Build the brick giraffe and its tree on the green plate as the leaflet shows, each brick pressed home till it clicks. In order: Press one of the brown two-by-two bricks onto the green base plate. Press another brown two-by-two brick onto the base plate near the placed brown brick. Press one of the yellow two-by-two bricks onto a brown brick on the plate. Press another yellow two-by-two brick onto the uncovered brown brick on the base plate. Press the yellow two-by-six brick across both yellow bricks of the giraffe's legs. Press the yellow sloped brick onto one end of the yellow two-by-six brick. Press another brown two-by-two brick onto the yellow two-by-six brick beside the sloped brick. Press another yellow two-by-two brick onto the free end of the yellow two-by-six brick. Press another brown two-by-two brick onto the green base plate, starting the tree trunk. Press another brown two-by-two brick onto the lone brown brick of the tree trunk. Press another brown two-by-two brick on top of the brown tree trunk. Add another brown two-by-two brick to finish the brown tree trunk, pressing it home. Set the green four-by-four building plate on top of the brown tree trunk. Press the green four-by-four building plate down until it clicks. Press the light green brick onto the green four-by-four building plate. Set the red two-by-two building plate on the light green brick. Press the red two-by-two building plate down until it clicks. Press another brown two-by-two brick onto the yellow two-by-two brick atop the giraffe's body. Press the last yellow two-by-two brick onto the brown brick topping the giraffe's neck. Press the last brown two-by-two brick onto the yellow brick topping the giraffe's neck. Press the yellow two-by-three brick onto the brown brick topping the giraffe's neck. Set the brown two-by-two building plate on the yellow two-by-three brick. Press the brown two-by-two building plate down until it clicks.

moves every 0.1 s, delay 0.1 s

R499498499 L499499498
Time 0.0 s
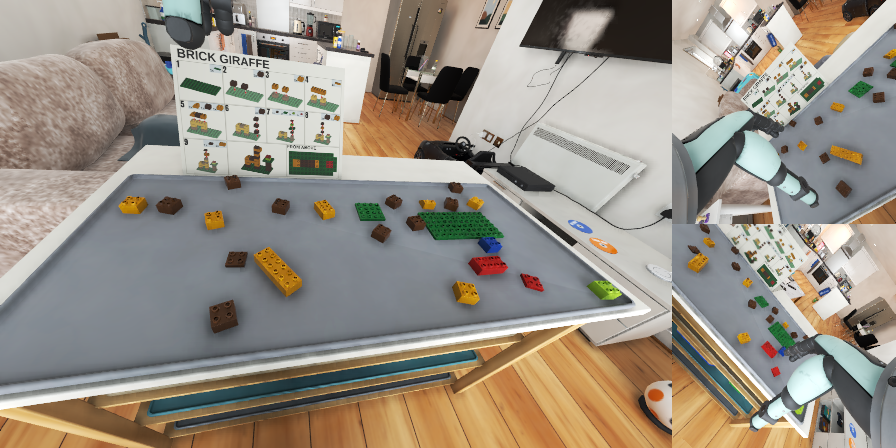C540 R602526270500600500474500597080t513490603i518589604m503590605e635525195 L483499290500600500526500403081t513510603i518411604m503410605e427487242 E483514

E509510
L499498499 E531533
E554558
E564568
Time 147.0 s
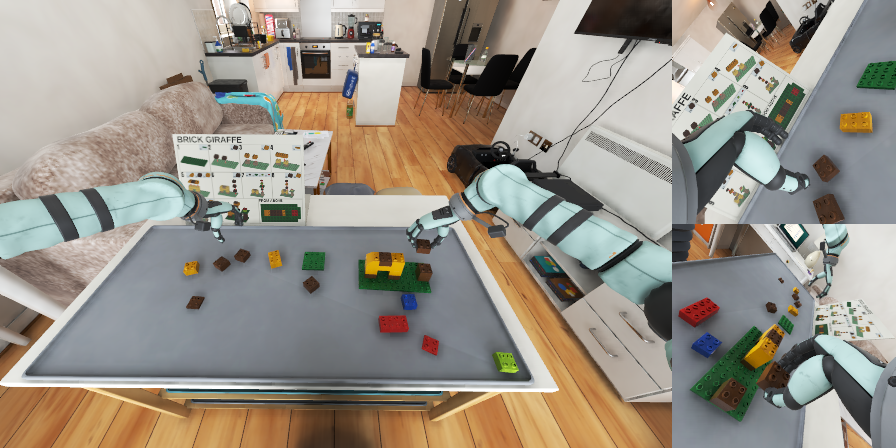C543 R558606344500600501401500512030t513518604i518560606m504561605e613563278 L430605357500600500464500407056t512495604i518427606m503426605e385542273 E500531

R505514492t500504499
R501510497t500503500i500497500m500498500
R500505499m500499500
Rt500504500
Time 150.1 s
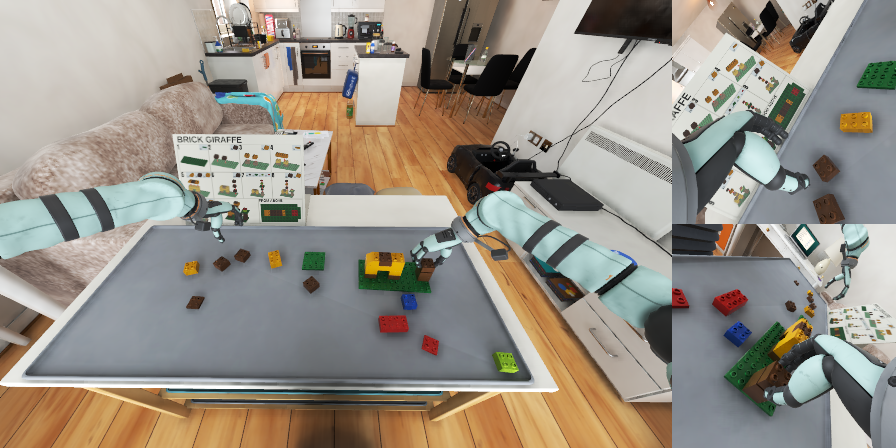C543 R561618340499600500400499507027t513520605i518559605m504560605e614570275 L430605357500600500464500407056t512495604i518427606m503426605e385542273 E500531

R500500499t504538481i499474489m500486495
R500502499
R500505499
R500508500
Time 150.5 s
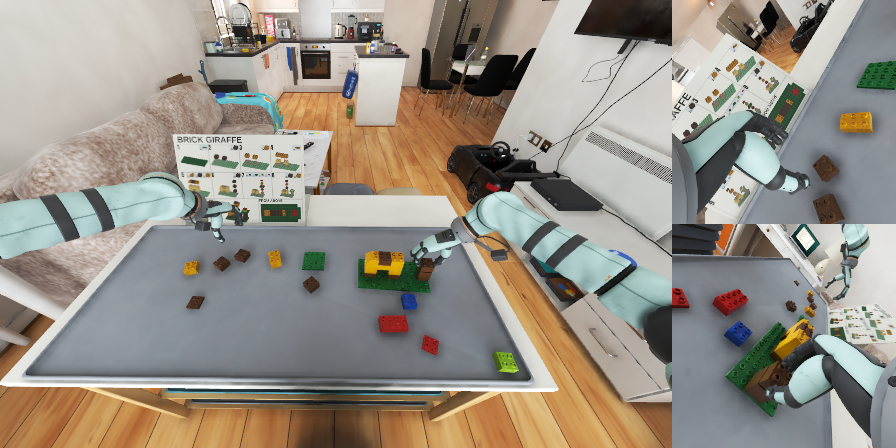C543 R561619340499600500400499507025t512521604i514559605m503559605e614570275 L430605357500600500464500407056t512495604i518427606m503426605e386542273 E500531

R500509500
R501507500
R501508500
hold
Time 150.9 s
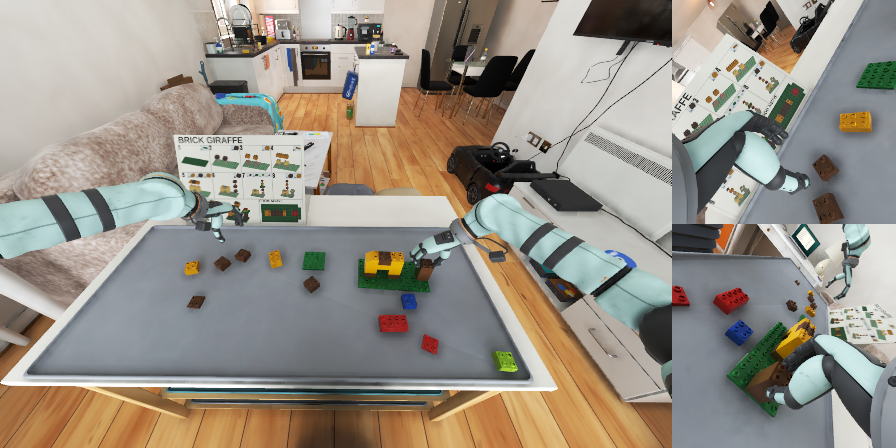C542 R561620341499600501400499507025t512521604i514558604m503558605e614571276 L430605358500600500464500407056t512495604i518427606m503426605e386542274 E500531

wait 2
R501503500t502521494i502487497m501493498
R501500500t499500500i500499500m500499500
R501499500t500499500i500501500m500501500
Rt500499500i499501500m500502500
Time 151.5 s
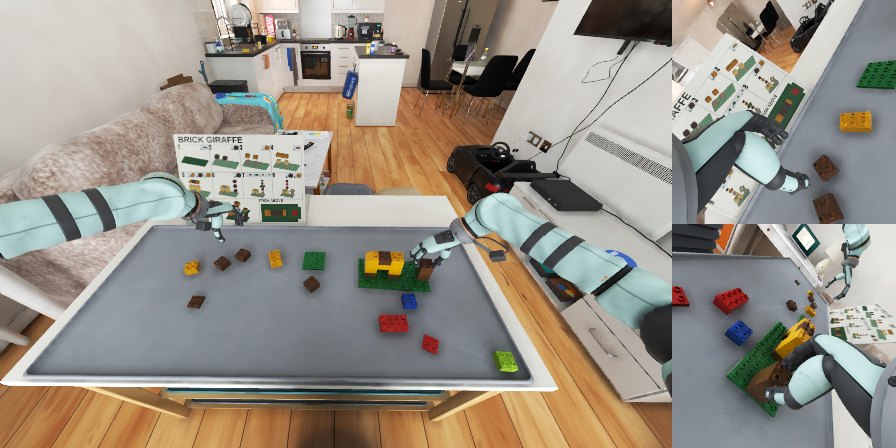C543 R561620341499600500400499507026t512519604i514558605m503559605e614571275 L430605357500600500464500407056t512495604i518427606m503426605e386542274 E500531

R501498499t500499500i499502500m500502500
R500495498t500498500i499502500m500503500
R500488498t500491500i501509500m500508500
R499479499t501487500i501514500m500513500
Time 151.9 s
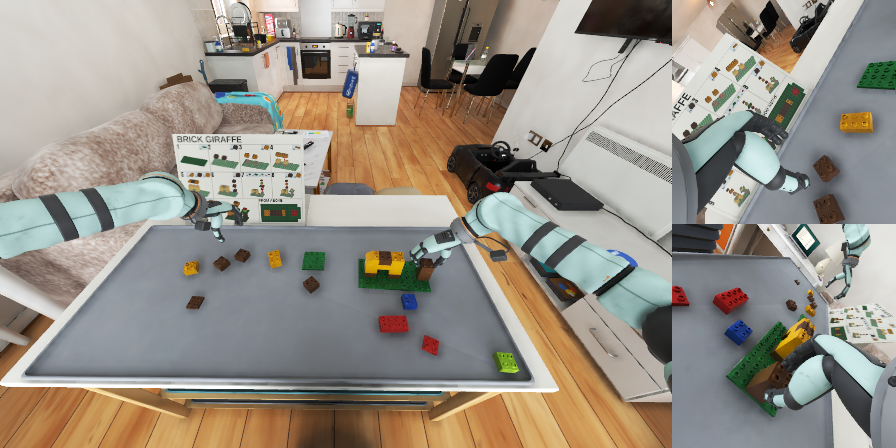C543 R561619340499600500400499507031t512517604i513561605m503561605e614571275 L430605357500600500464500407056t512495604i518427606m503426605e385542273 E500531

R492469498500503500500t501490500i503511500m501510500
R483463497500507500500i503505500m501505500
R469469496500510500500i503501500
R456478495500511500500
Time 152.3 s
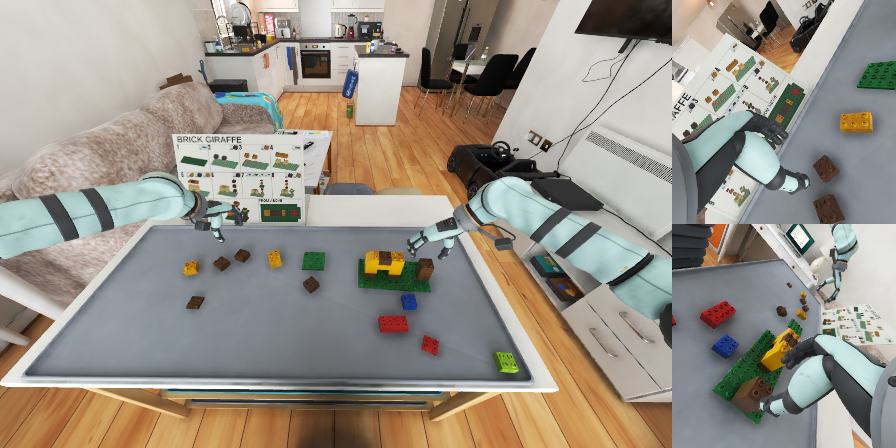C543 R557607340499600501401499512054t512506604i516573605m503573605e615565275 L430605357500600500464500407056t512495604i518427606m503426605e385542273 E500531

R449488495500513500500
R446496494500514501500
R446500494500515501500
R446502493500515500500
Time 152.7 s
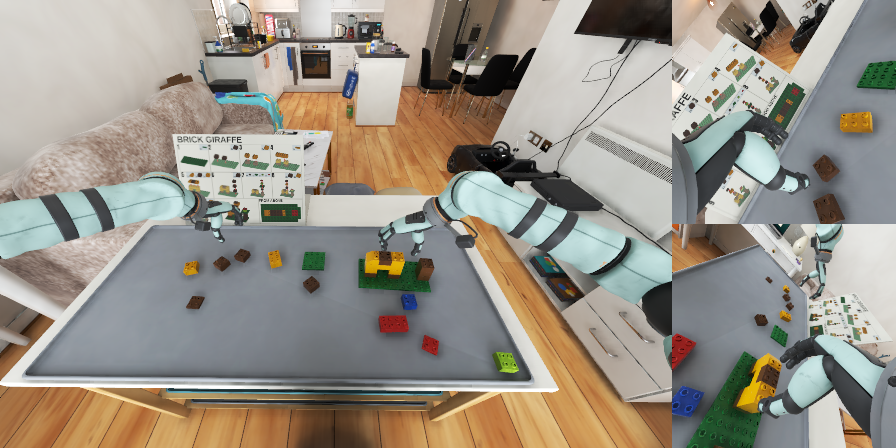C543 R539602338500600500404500529055t513505604i517573605m503573605e610562281 L430605357500600500464500407056t512495604i518427606m503426605e386542273 E500531

R446503493500515500500
R446504494500515501500
R447506494500515500500
R447508494500514500500
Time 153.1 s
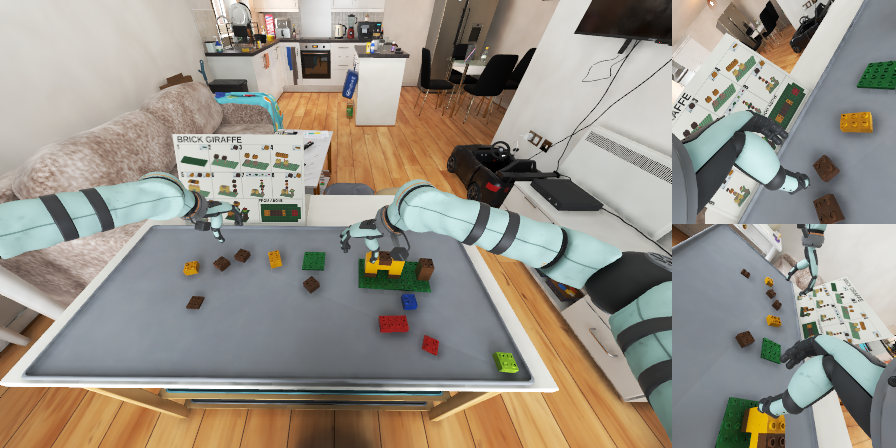C543 R512603335500600500415500552055t513505604i517573605m504573605e597563290 L430605357500600500464500407056t512495604i518427606m503426605e386542273 E500531

R450514494500513500500
R455520494501512500500
R468524496501509500500
R482526497500506500500
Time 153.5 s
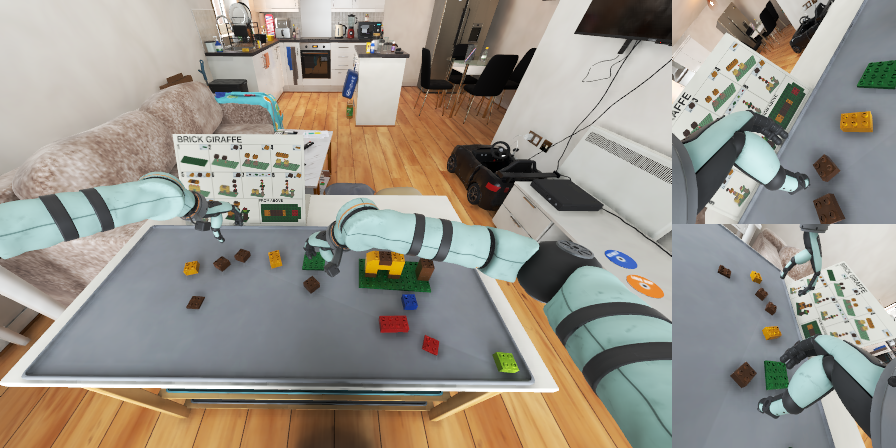C543 R490610333500600500427500568055t513505604i517573605m504573605e578566297 L430605357500600500464500407056t512495604i518427606m503426605e386542273 E500531

R494522498
R500515499501501501500
R502507499
R501501499
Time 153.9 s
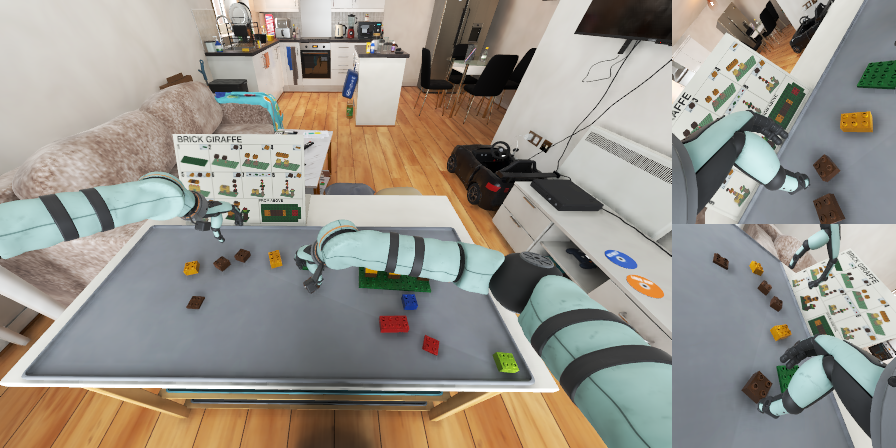C543 R485619333500600500431501572055t513505604i517573605m504573605e573573296 L430605357500600500464500407056t512495604i518427606m503426605e386542273 E500531

hold
hold
hold
hold
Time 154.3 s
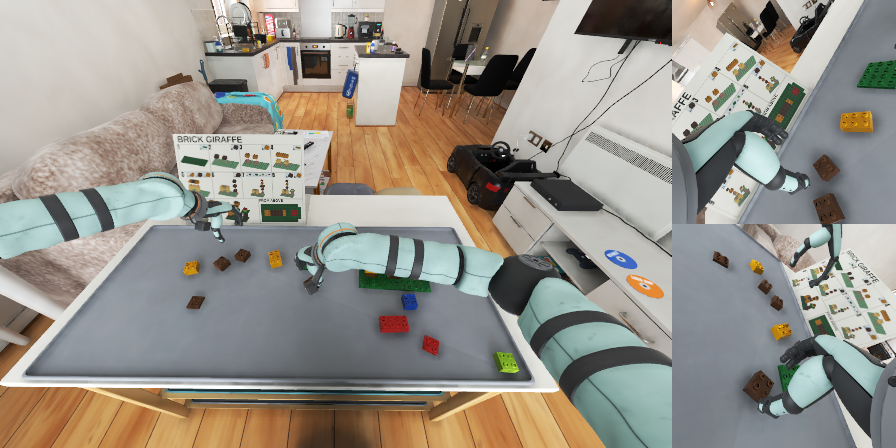C543 R485620333500600500431500572055t513505604i517573605m504573605e573573296 L430605357500600500464500407056t512495604i518427606m503426605e386542273 E500531

hold
R502499498
hold
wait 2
R501506499t500506500i500494500m500495500
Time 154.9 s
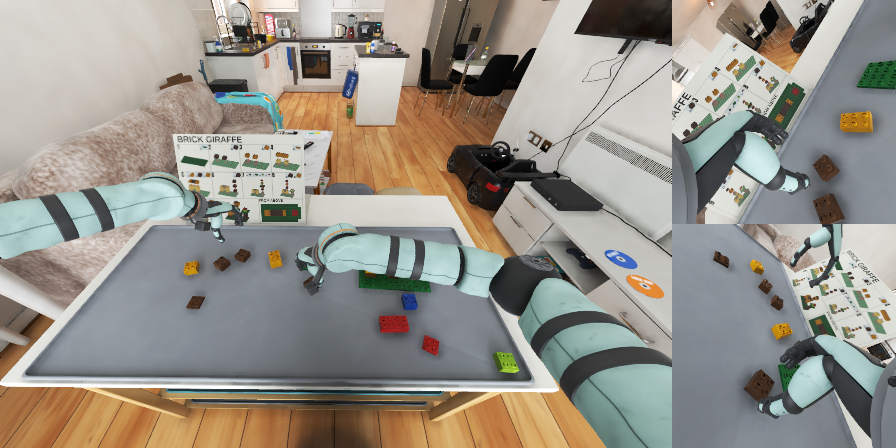C543 R485620332500600500431500572055t513505604i517573605m504573605e573573296 L430605357500600500464500407056t512495604i518427606m503426605e386542273 E500531

R501514499500501500500t500512500i500488500m500489500
R501517499t500512500i500488500m500488500
R501516499t501510499i500494500m500497500
R501512499500500500500t500499500i500499500m500499500
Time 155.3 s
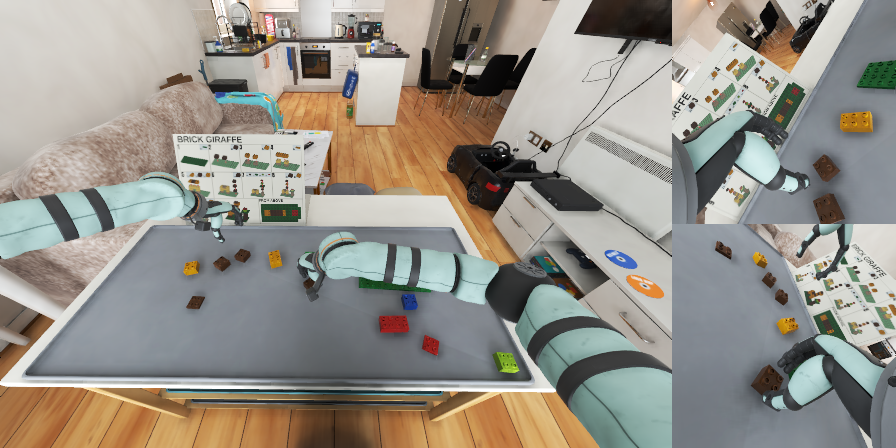C543 R485627332500600500431500573034t513516604i517562605m504562605e573576295 L430605357500600500464500407056t512495604i518427606m503426605e386542273 E500531

R501506499t500502500i500498500m500498500
R501502499t500511498i500491498m500494499
Rt500501500i500498500m500499500
Rt500506499i500496500m500498500
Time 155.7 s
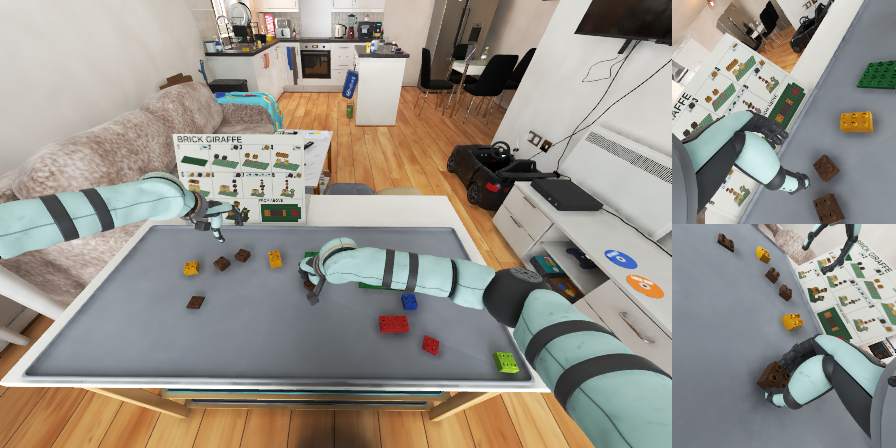C543 R485630332500600500431500573028t513519604i518559605m504560605e572579294 L430605357500600500464500407056t512495604i518427606m503426605e386542273 E500531

Rt501515496i500490498m500496499
Rt502520494i500487496m500494498
Rt502515496i500490497m500495498
Rt501511498i499491498m500496499
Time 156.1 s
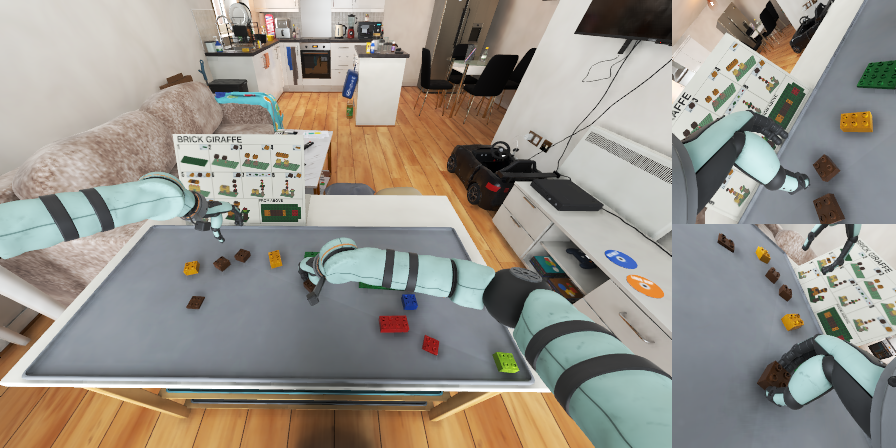C543 R485630332500600500431500573026t513520604i518559605m504560605e572579294 L430605357500600500464500407056t512495604i518427606m503426605e386542273 E500531

Rt501509499i499493499
R501497499t501505499i500496499m500498500
R501490499t501504499m500499500
R502481499500499500500t500503500i500498500
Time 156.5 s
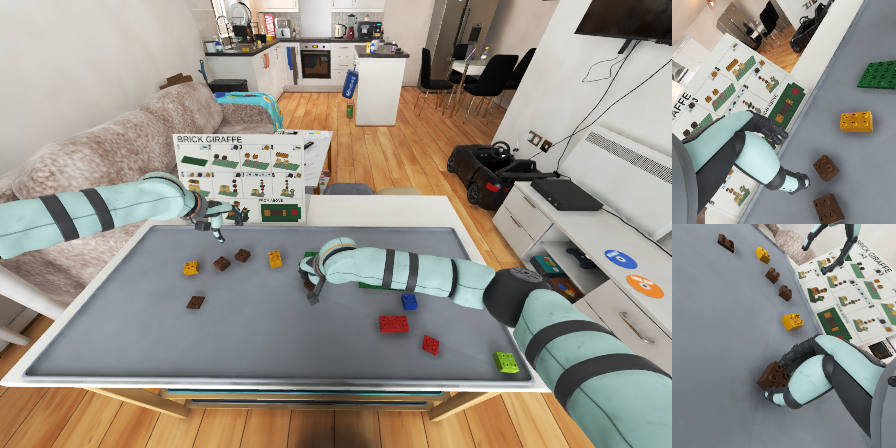C543 R485629332500600500431500573028t513519604i518559605m503560605e572579294 L430605357500600500464500407056t512495604i518427606m503426605e386542273 E500531

R505470499500497500500t500503500
R509461500500494500500t500503500
R518459501500491500500m500499500
R527459502500490500500t500502499i500499499m500500501
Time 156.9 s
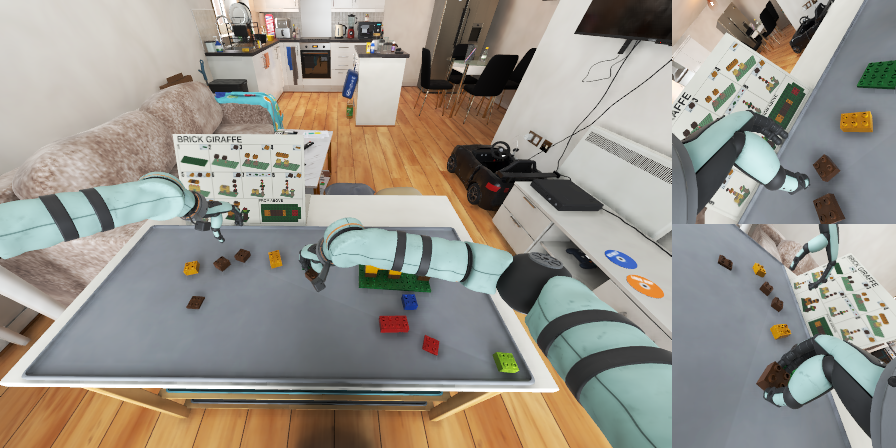C543 R488616333500600500427500568029t513518605i518559605m503560605e575572296 L430605357500600500464500407056t512495604i518427606m503426605e386542273 E500531

R537465503500489500500
R544472503499488500500t500501500i500499500
R548480504499487500500t500502500m500499499
R550486504500486500500t500505500i500496500m500498499
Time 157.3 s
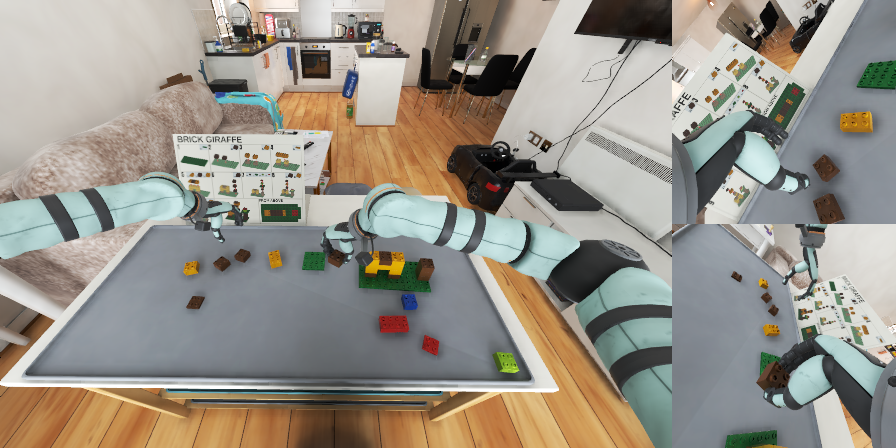C543 R504602334500600500416500554030t513518604i518560605m503561606e590562294 L430605357500600500464500407056t512495604i518427606m503426605e386542273 E500531

R552490504500486500500t500504499i500497499m500499499
R552491505500487500500
R552492505499487500500t500503500i500498500
R551493504499487499500t500502500
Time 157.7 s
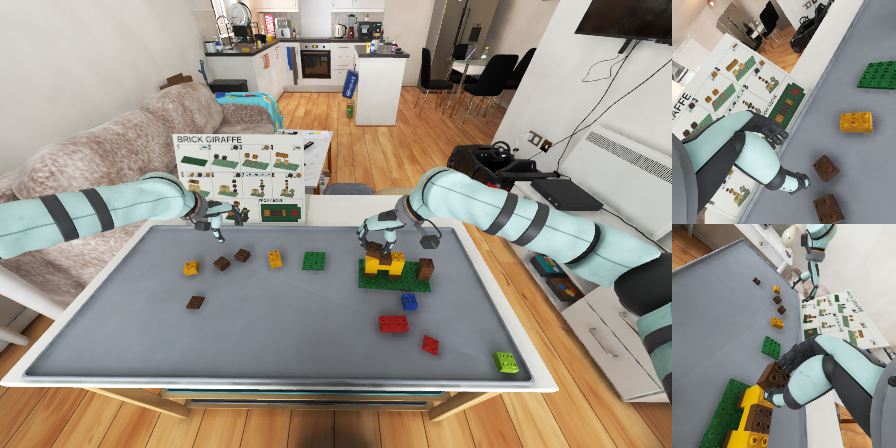C543 R526598337500600500407500536029t513518604i518559605m503560605e605559286 L430605357500600500464500407056t512495604i518427606m503426605e386542273 E500531

R552494504500487499500t500505500i500497500m500499500
R552497504500488500500t500504499
R549503504500489500500i500498499
R545510504500491499500t500502499
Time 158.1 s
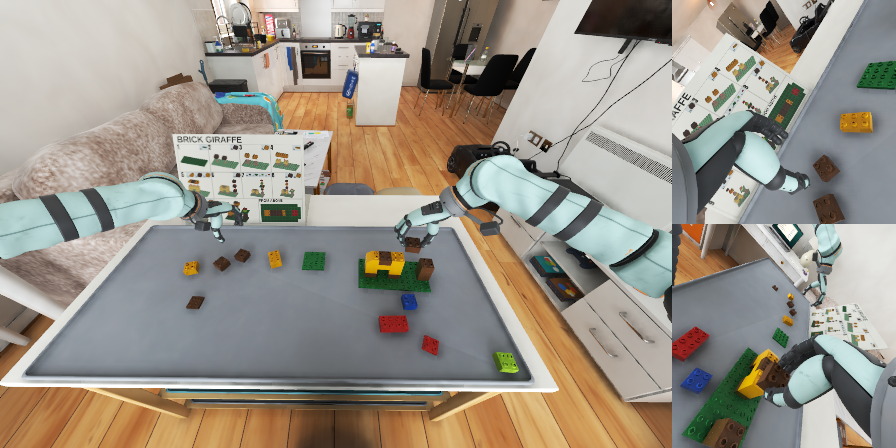C543 R549596339500600500402500517029t513518605i518559606m503560605e613558279 L430605357500600500464500407056t512495604i518427606m503426605e385542273 E500531

R532517503499493499500
R517522501499495499500i500499500
R507519499t501504500i500498500
R502513499t501507500i500496500
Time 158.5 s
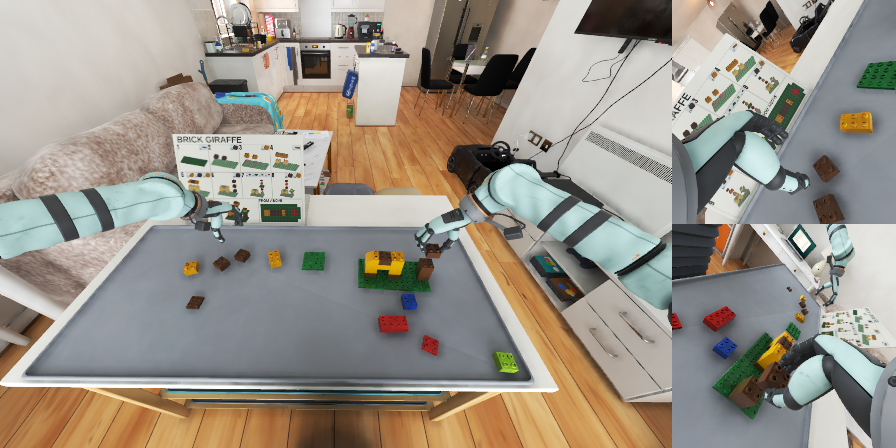C543 R561605341500600499400500508029t513518604i518559605m503560605e615562276 L430605357500600500464500407056t512495604i518427606m503426605e385542273 E500531

Ri500496499
Rt500505499
R500499499t500503499i500497499
Ri500498500
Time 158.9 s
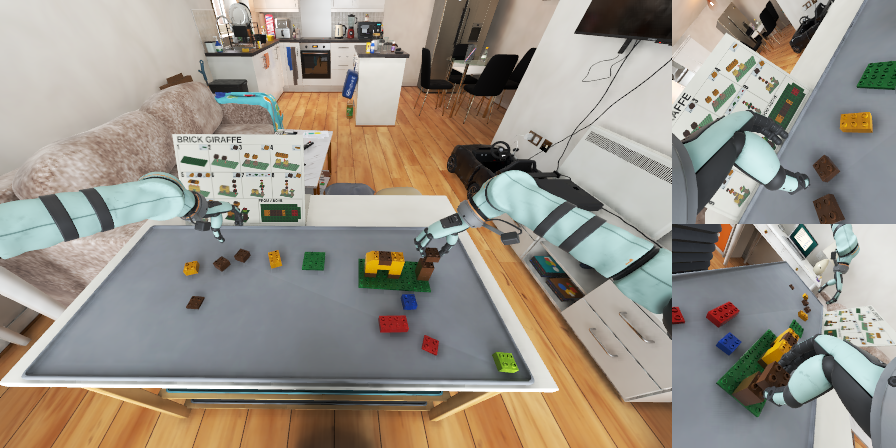C543 R561607341501600500400501508028t513519605i518559605m503560605e615564276 L430605357500600500464500407056t512495604i518427606m503426605e385542273 E500531

Rt500502500
hold
R499498499i500498500
R498498499i500499500
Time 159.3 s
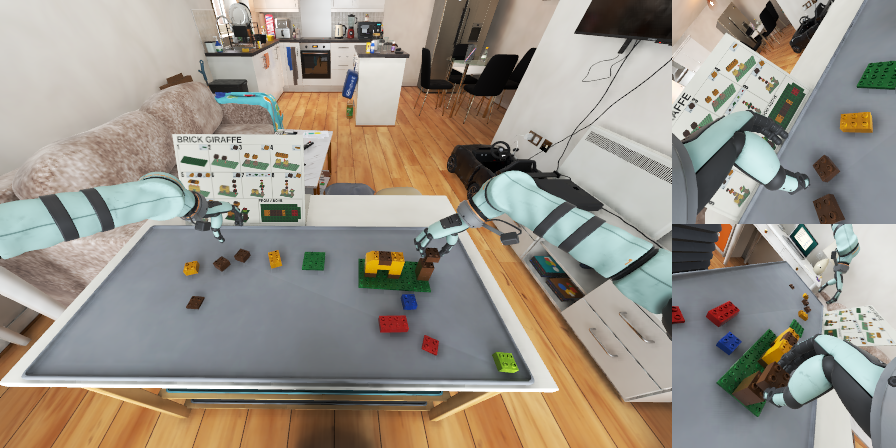C543 R561608341501600500400501508029t513518605i518559606m503560605e615564276 L430605357500600500464500407056t512495604i518427606m503426605e385542273 E500531

Rt500502500
hold
hold
hold
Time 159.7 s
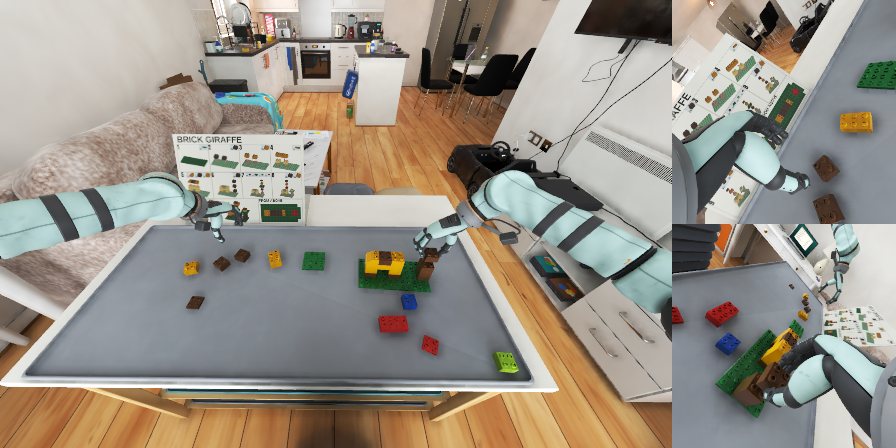C543 R560607341501600500400501508029t513518605i518559606m503560605e615564276 L430605357500600500464500407056t512495604i518427606m503426605e385542273 E500531

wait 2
R500505499
R501510499499501500500
R501509499
R500506499
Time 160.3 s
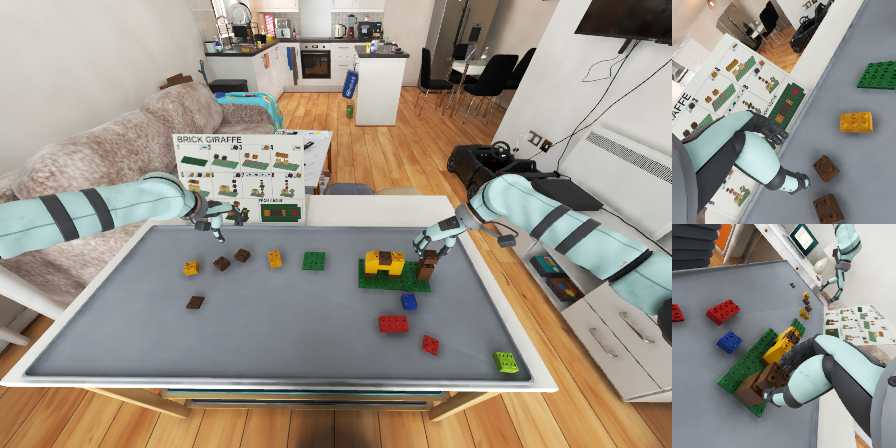C543 R561610341501600499400501508029t513518605i518559606m503560605e614565276 L430605357500600500464500407056t512495604i518427606m503426605e385542273 E500531

R500504499
R500503499
R500502499
hold
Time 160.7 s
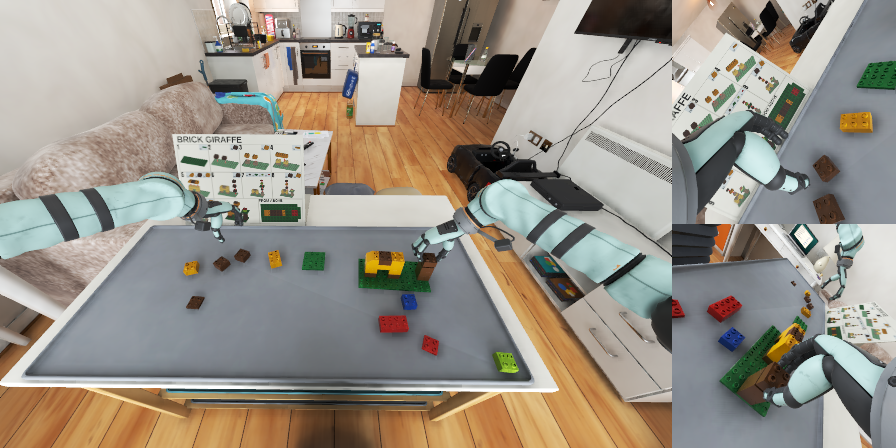C543 R561613341501600499400501509029t513518605i518559606m503560605e614566276 L430605357500600500464500407056t512495604i518427606m503426605e385542273 E500531

R500500499
hold
hold
hold
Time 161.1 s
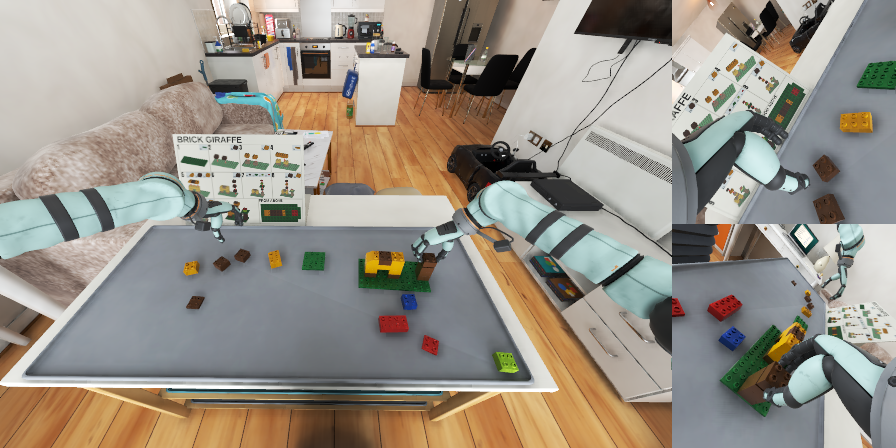C543 R561613341501600499400501509029t513518605i518559606m503560605e614567276 L430605357500600500464500407056t512495604i518427606m503426605e385542273 E500531

Rt501511497i499494498m500497499
Rt502524493i499485496m500493498
Rt504536484i499477491m500488496
R500499499t505538482i499475489m500487495
R500500499i499474489m501486495
R500502499
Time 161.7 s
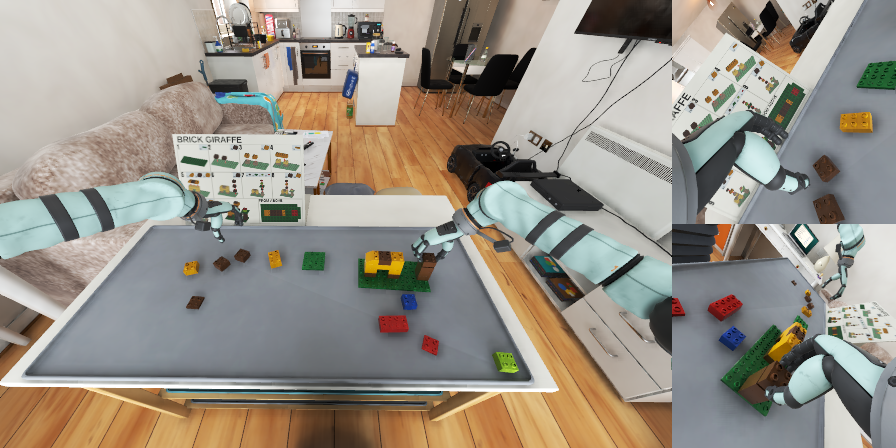C543 R561614341501600499400501508025t513521604i515558605m503559605e614567276 L430605357500600500464500407056t512495604i518427606m503426605e385542273 E500531

R500504499t503537482m501488496
R500507498i492476490
R500508499
R501508499
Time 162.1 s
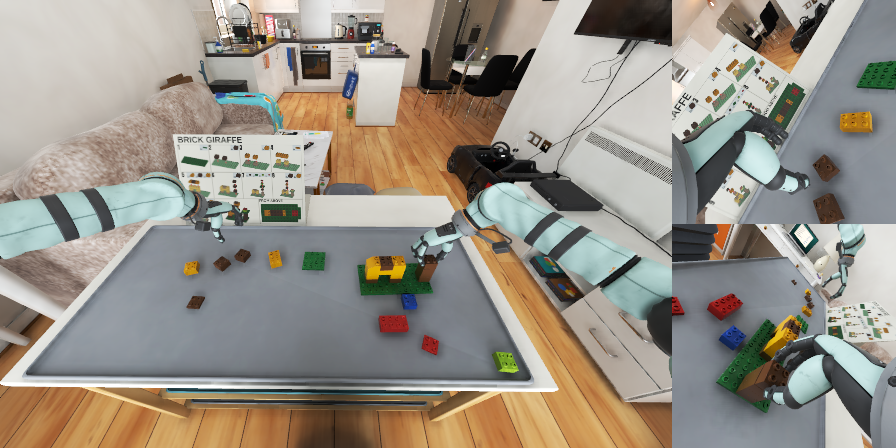C543 R561615341501600499400501509025t513519605i528555604m504559605e614568276 L430605357500600500464500407056t512495604i518427606m503426605e386542274 E500531

Rt505540481
R501507500
Ri489477490
R501507499t504539481i489480492m500487495
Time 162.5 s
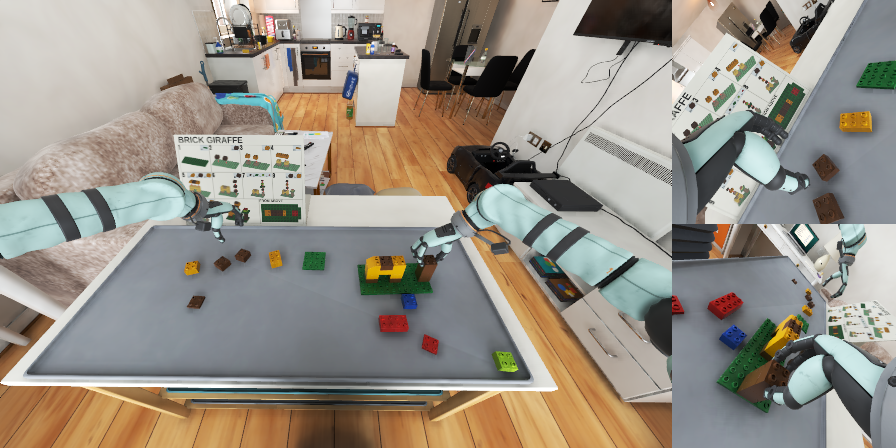C543 R561615342501600499400501509025t513519604i527554604m504558605e614568277 L430605358500600500464500407056t512495604i518427606m503426605e386542274 E500531

hold
Rt505539482i494478491
Ri500475490
hold
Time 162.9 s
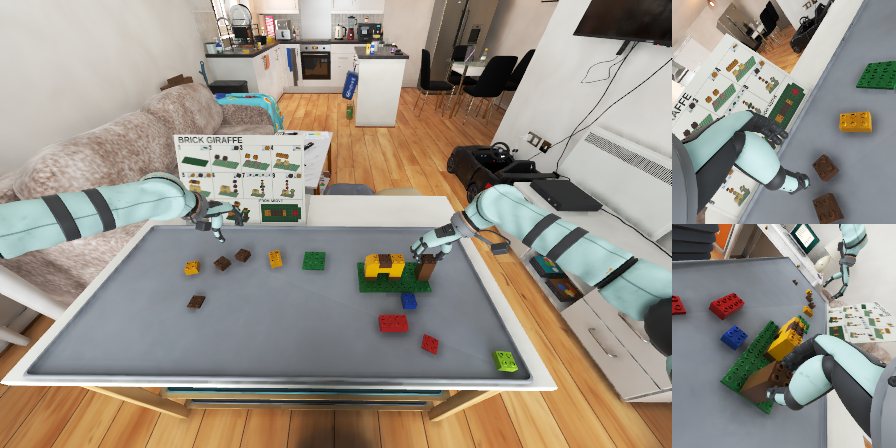C542 R561615342501600499400501508025t511520604i515557605m503559605e614568277 L430605358500600500464500407056t512495604i518427606m503426605e386543275 E500531

hold
R502502500t506533486i504477491m501489496
R502499500t502515497i502491498m500495499
R501498500t500499500i499500500m500501500
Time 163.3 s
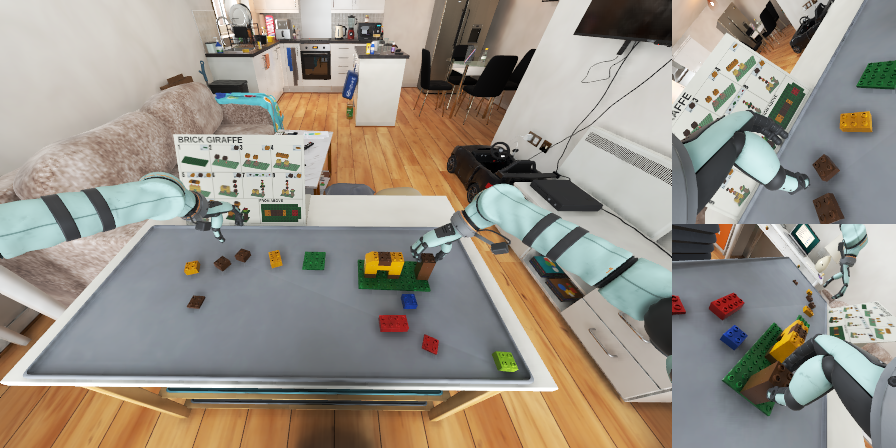C543 R561615341501600499400501508025t510520604i512558605m503559605e613568277 L430605357500600500464500407056t512495604i518427606m503426605e386542274 E500531

R501498499t500499500i500501500
Rt500499500i499501500m500502500
R500496498t500499500i499502500m500502500
R500491499t500496500i499504500m500504500
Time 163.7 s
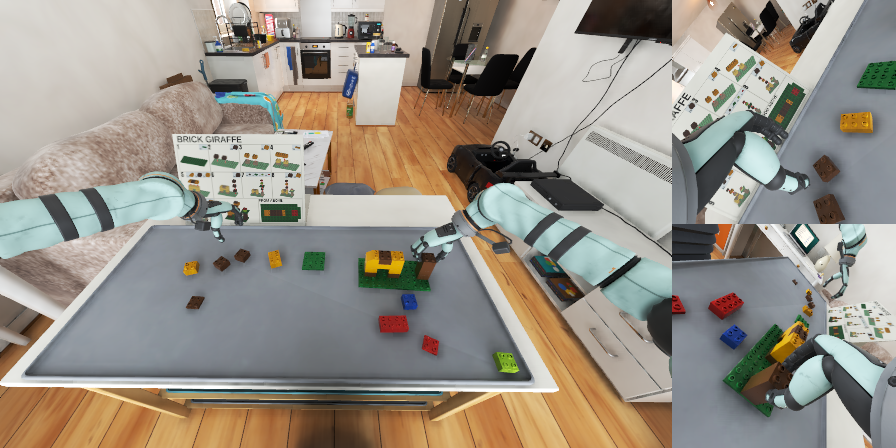C543 R561615341501600499400501508030t510517604i512560605m502561605e614568276 L430605357500600500464500407056t512495604i518427606m503426605e385542273 E500531

R500485499t502489500i501510500m501509500
R500479499t502487500i503513500m501512500
R500477499501500501500t502491500i503509500m501508500
R500481498
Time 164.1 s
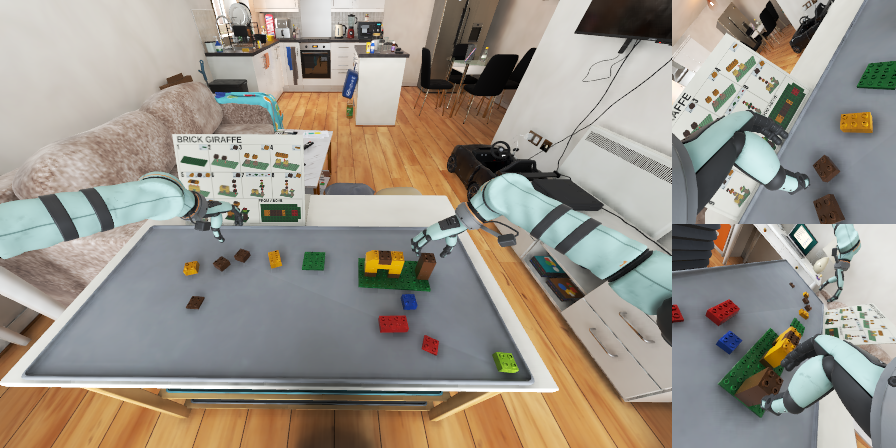C543 R561608341501600499400501509051t511507604i514570605m503571605e614565276 L430605357500600500464500407056t512495604i518427606m503426605e385542273 E500531

R500486498501500501500t501499500i503501500
R500492499t501500500
hold
hold
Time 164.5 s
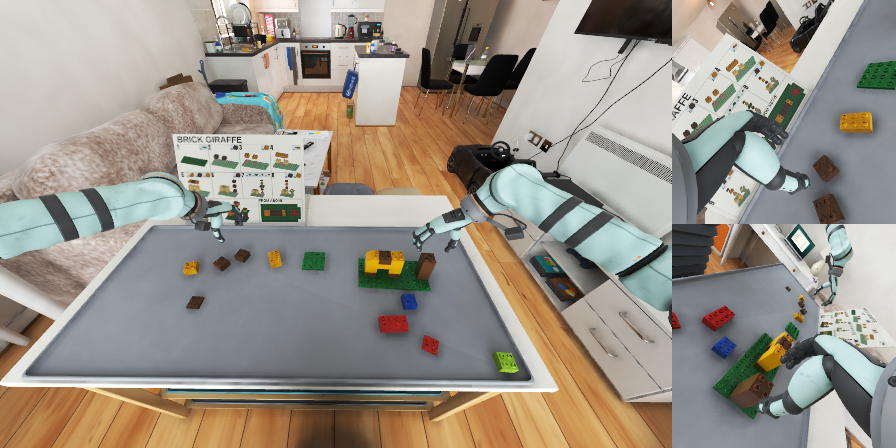C543 R561603341499600500400499509055t513505604i517572605m503573605e615562276 L430605357500600500464500407056t512495604i518427606m503426605e385542273 E500531

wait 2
Ri500501500
Rt500496501i499505501m500491498
R500498499t500491500i498511500m501472483
Rt500487499i496514499m502467468
Rt500488498i496511498m502475465
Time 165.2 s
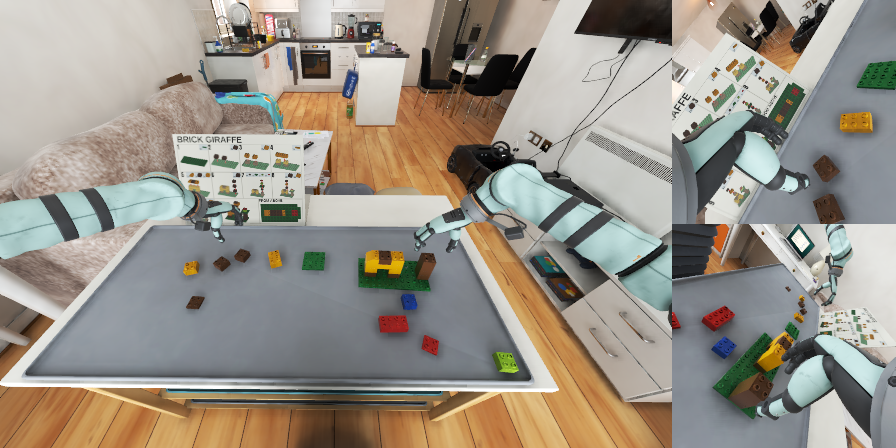C543 R561603341499600500400499509055t513500605i516580606m504554596e615562276 L430605357500600500464500407056t512495604i518427606m503426605e385542273 E500531

hold
hold
Rm500499494
hold
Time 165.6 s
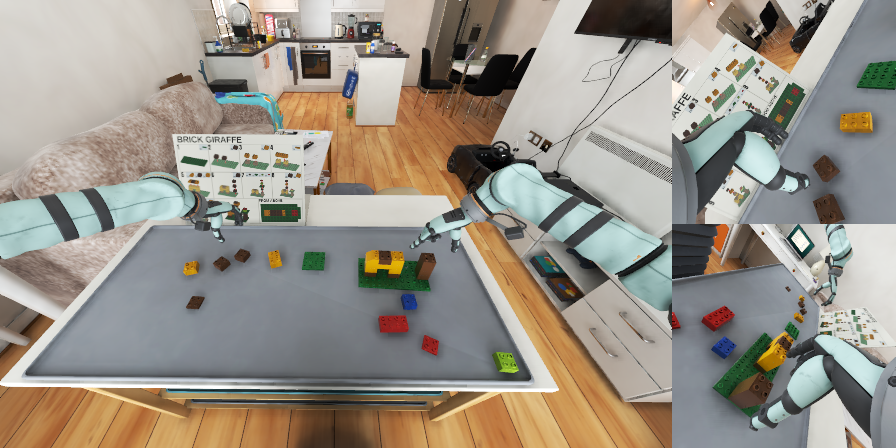C543 R561603341499600500400499509060t513490603i512589604m505537567e615562276 L430605357500600500464500407056t512495604i518427606m503426605e385542273 E500531

Rm500500497
hold
R499499499t500504502i500497501
R491498500500503500500t500507502i500498501e497497504
R482497502500507500500t500513503i500492502m500500498
